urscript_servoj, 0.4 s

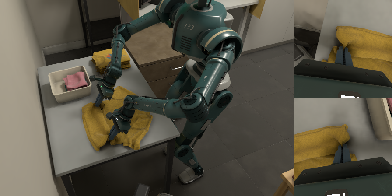R joints 63 19 -86 86 34 -73 73, 559 -47 32, 53 -1 -85, 1 -100 1, 3. L joints 77 42 -106 97 43 -54 77, 554 190 33, 53 -1 -85, 0 -100 1, 4. Torso joints 392. Base. Camera 694 967 988, -28 -68 -68, -92 38 0
servoj([1.1073, 0.3340, -1.5097, 1.4952, 0.6005, -1.2656, 1.2821]) # right
rq_move(247) # right
servoj([1.3525, 0.7246, -1.8523, 1.6985, 0.7445, -0.9493, 1.3425]) # left
rq_move(247) # left
set_torso([0.392])
set_base([0.000, 0.000, 0.0000])

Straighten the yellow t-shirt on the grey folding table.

servoj([1.1010, 0.3405, -1.5115, 1.5142, 0.5940, -1.2744, 1.2924]) # right
rq_move(252) # right
servoj([1.3489, 0.7346, -1.8517, 1.7209, 0.7326, -0.9593, 1.3541]) # left
rq_move(255) # left
